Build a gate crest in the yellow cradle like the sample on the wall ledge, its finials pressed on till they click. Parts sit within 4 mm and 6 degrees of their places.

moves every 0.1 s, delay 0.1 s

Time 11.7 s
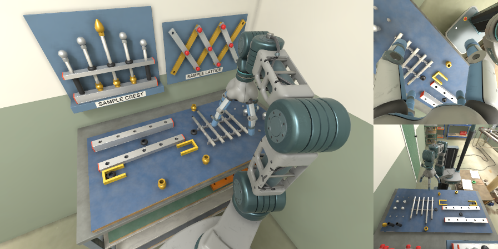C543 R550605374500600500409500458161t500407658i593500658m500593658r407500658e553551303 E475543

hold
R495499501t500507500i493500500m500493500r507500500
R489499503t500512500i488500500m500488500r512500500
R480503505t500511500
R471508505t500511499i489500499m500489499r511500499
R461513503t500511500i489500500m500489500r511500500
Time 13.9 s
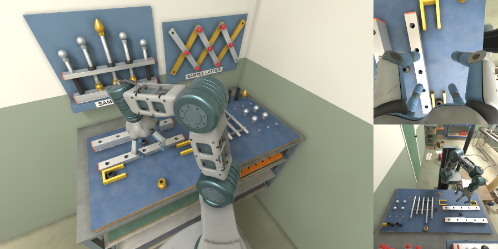C543 R462635364517598510461516409099t500441657i559500657m500559657r441500657e509553322 E475543

R448514489508486503500
R449513491509488503500
R450512493509490503500
R457510495507492503500
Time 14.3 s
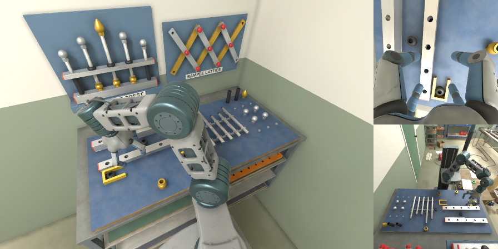C543 R440641360510596524479526406100t500441657i559500657m500559657r441500657e494556320 E475543

R465507497506494502500
R476506499e482510498
R485506499502498501500
R494504501
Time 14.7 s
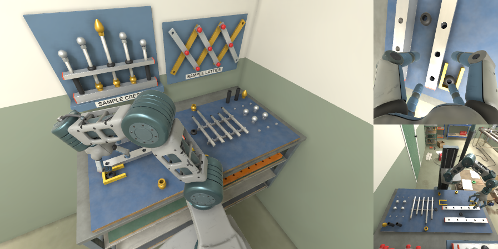C543 R424645359506594533487533407100t500441657i559500657m500559657r441500657e483560318 E475543

hold
R500500500
hold
hold
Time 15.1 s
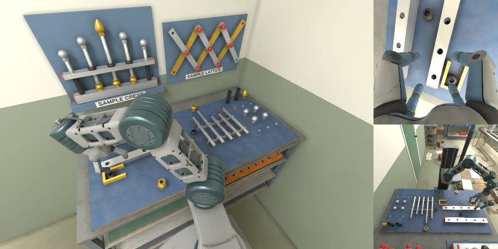C543 R422646359505594534488534407100t500441657i559500657m500559657r441500657e482561318 E475543

hold
R500505500
R500510500
R500515501
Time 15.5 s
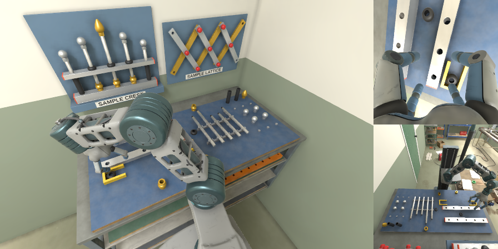C543 R422647359504594534488534407100t500441657i559500657m500559657r441500657e482561318 E475543

R500517501
R500515501
R501511501
R505506503
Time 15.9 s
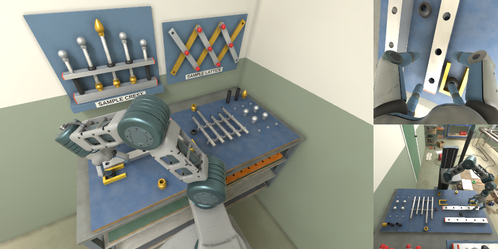C543 R422653359505594534488534407100t500441657i559500657m500559657r441500657e480563318 E475543

R511502505
R518500508
R524500510501500500500
R528500513
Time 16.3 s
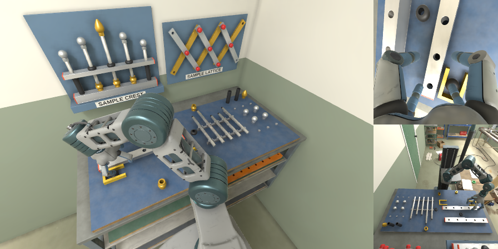C543 R428655362504594534488534407099t500441657i559500657m500559657r441500657e485561320 E475543

R530500512
R530500502
R527499490
R521499479
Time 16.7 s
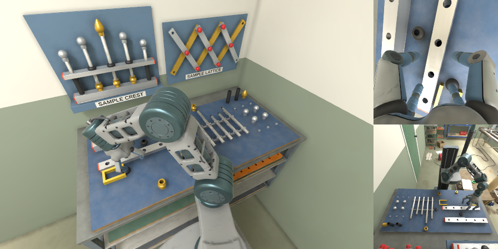C543 R439655365504594534488535407099t500441657i559500657m500559657r441500657e493559321 E475543

R516500472
R514500468
R514500468
R513500472
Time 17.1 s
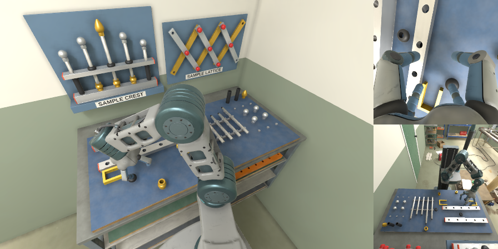C543 R447655354504594535488535407099t500441657i559500657m500559657r441500657e501555317 E475543

R511500476
R508500482
R506500487
R503500493
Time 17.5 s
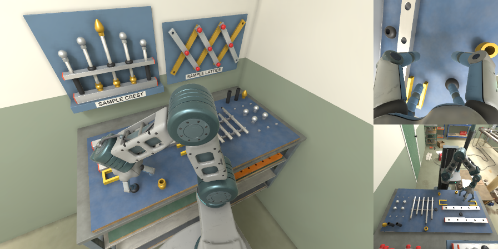C543 R451655343504594535488535407099t500441657i559500657m500559657r441500657e506553313 E475543

hold
hold
hold
R500493500t500505500i495500500m500495500r505500500
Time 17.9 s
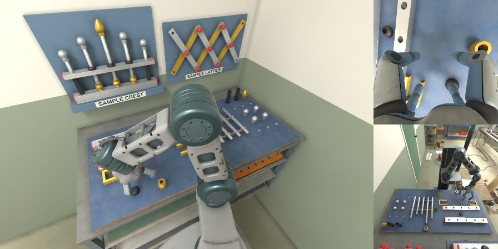C543 R452655342505594535488535407099t500441657i559500657m500559657r441500657e506553313 E475543

R500486500500501500500
R500481502499503501500t500505500i495500500m500495500r505500500
R499478506499506502500t500505500i495500500m500495500r505500500
R498476516498512504500t500505500i495500500m500495500r505500500
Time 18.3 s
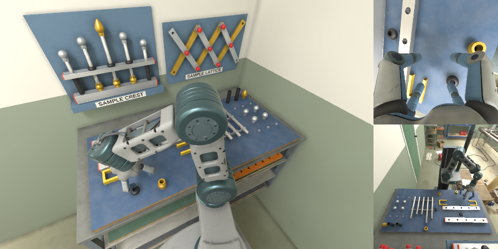C543 R452649342505594534485534407090t500446658i555500657m500555657r445500657e509552313 E475543

R495476526497519506500t500501500i499500500m500499500r501500500
R492480537496527508500t500508499i488500498m500488498r512500498
R489485543495534510500t500501500i499500500m500499500r501500500
R487492545495537510500t500509499i487500498m500487498r513500498
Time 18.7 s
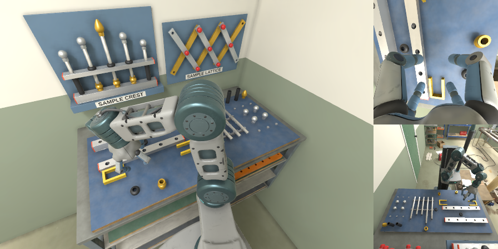C543 R449639357505596526447524419075t500453657i547500657m500547657r453500657e508553318 E475543

R486497544495538510500t500498501i503500501m500503501r497500501
R485503543495539509500e480515525
R486506542495539509500t500496500
R487509543494539508500
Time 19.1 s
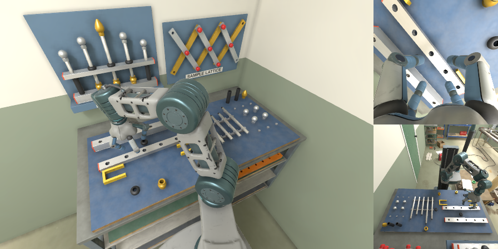C543 R443639372504599517412512454077t500452658i548500657m500548657r452500657e501556325 E475543

R485510543494538507500i501500500r499500500
R485511544494537505500
R487510545494535505500
R491507541495528504500
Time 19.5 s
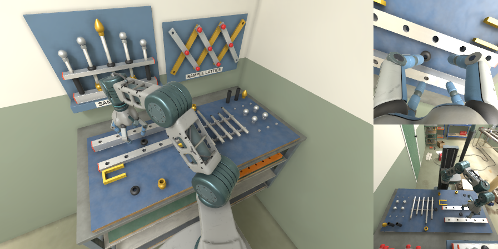C543 R437643390503600505400502507079t500451657i549500658m500549658r451500658e491565339 E475543

R494505535497520502500
R496504523498512501500
R497504514499506501500
R500502507
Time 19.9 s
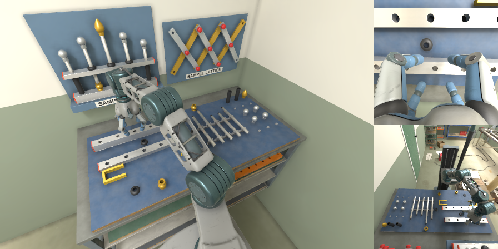C543 R435645404501600499406501534080t500451657i549500658m500549658r451500658e484576351 E475543

R500501502
hold
hold
R500506500
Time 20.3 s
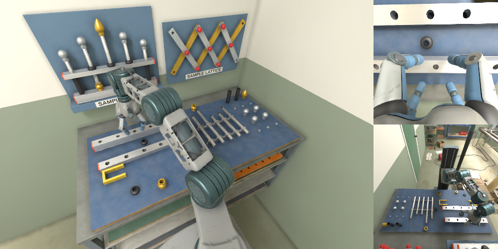C543 R435646404500600500406500534080t500451657i549500658m500549658r451500658e484576352 E475543

R500512500
R500519500
R500522500
R500520499
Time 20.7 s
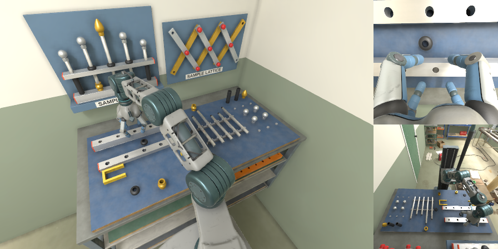C543 R435651404500600500406500534080t500451657i549500658m500549658r451500658e484577352 E475543

R500515499
R500508500
hold
hold
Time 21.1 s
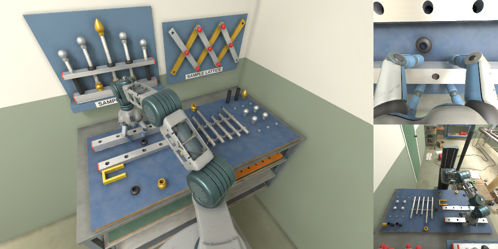C543 R435657404500600500406500534080t500451657i549500658m500549658r451500658e484578353 E475543

hold
Rt500504501i495500500m500495500r505500500
hold
Rt500505500i495500500m500495500r505500500
Rt500506500i495500500m500495500r505500500
Rt500506500i495500500m500494500r505500500
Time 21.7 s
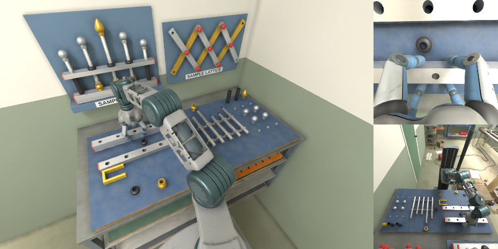C543 R435657404500600500406500534072t500455658i545500658m500545658r455500658e484578353 E475543

Rt500505500i495500500r505500500
Rt500506500i495500500m500494500r505500500
Rt500501500i495500500m500499500r506500500
Rt500501500i499500500m500498500r501500500
Rt500512496i483500494m500482494r518500494
